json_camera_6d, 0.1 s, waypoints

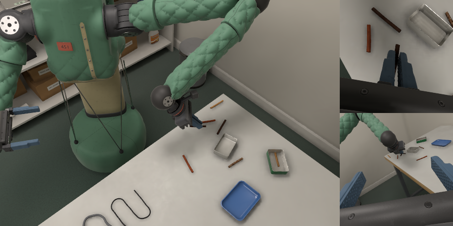R -411 37 860, 96 -15 22, 24 81 -53, 110. L 115 45 1112, 67 48 57, -1 77 -63, 7. Camera 949, 0 -63 -77
{"right": {"position": [-0.411, 0.037, 0.860], "rotation": [0.099, -0.565, -0.819, 0.244, 0.812, -0.531], "gripper": 0.110}, "left": {"position": [0.115, 0.045, 1.112], "rotation": [0.746, -0.415, -0.521, -0.012, 0.774, -0.633], "gripper": 0.007}}

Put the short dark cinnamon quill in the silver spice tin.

{"right": {"position": [-0.411, 0.038, 0.860], "rotation": [0.099, -0.566, -0.818, 0.244, 0.811, -0.532], "gripper": 0.110}, "left": {"position": [0.122, 0.032, 1.089], "rotation": [0.735, -0.346, -0.583, -0.138, 0.765, -0.629], "gripper": 0.007}}
